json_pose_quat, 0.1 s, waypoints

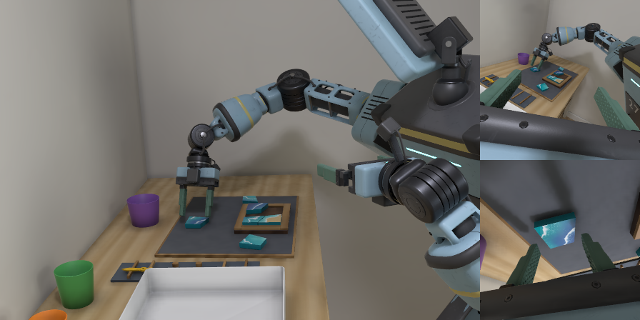R 571 -478 47, 25 34 -91, -81 59 0, 63. L 432 111 299, 0 -100 -7, -100 0 -2, 110. Base. Camera 930 927 567, -32 -91 -25, -94 35 -5
{"right": {"position": [0.571, -0.478, 0.047], "rotation": [0.193, -0.442, 0.870, 0.100], "gripper": 0.063}, "left": {"position": [0.432, 0.111, 0.299], "rotation": [0.478, 0.513, -0.521, 0.486], "gripper": 0.110}, "base": [0.000, 0.000, 0.000]}

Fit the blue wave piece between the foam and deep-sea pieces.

{"right": {"position": [0.571, -0.478, 0.032], "rotation": [0.191, -0.445, 0.869, 0.098]}, "base": [0.000, 0.000, 0.001]}
